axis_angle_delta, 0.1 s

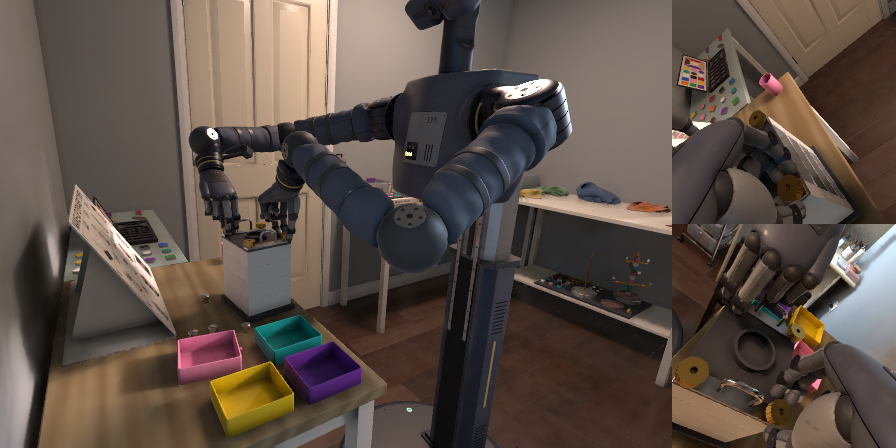R 520 -197 191, 0 0 -100, -14 99 0, 23, tips 14 28 124, 24 66 125, 6 66 124, -10 41 60, -22 40 54. L 405 -106 191, 0 1 -100, -13 99 1, 25, tips 16 -27 124, 24 -67 125, 6 -66 124, -9 -40 61, -21 -39 55. Base. Camera 649 680 437, -41 -87 -26, -91 42 3

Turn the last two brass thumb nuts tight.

right position: 0.1 0.1 0.0; rotation: 0.00 0.00 1.00 28.5; gripper: 2.0; thumb: 0.1 0.3 0.0; index: -0.1 0.0 0.0; middle: 0.0 0.1 0.0; ring: 0.0 -0.1 0.7; little: 0.1 -0.1 0.6
left position: 0.0 0.1 0.0; rotation: 0.00 0.00 1.00 28.5; gripper: 2.0; thumb: 0.0 -0.4 -0.1; index: 0.0 0.1 0.0; middle: 0.0 -0.1 0.0; ring: -0.1 0.0 0.6; little: 0.0 0.1 0.5
base: 0.0 0.0 0.0
